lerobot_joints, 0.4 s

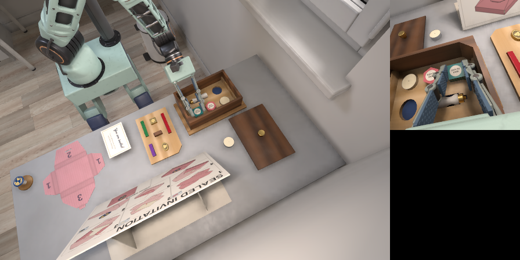R joints -44 37 32 136 78 -67 161, 343 312 40, 79 0 -62, 0 -100 0, 33. Torso joints 268. Base. Camera 718 195 748, -39 10 -92, 44 89 -9
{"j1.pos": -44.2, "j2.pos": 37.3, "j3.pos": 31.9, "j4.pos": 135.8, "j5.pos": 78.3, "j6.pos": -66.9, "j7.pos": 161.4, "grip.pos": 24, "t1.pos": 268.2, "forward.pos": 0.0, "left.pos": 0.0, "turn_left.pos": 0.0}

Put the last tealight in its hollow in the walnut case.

{"j1.pos": -43.0, "j2.pos": 32.6, "j3.pos": 33.3, "j4.pos": 136.4, "j5.pos": 81.5, "j6.pos": -65.2, "j7.pos": 157.6, "grip.pos": 35, "t1.pos": 268.2, "forward.pos": 0.1, "left.pos": 0.1, "turn_left.pos": 0.0}
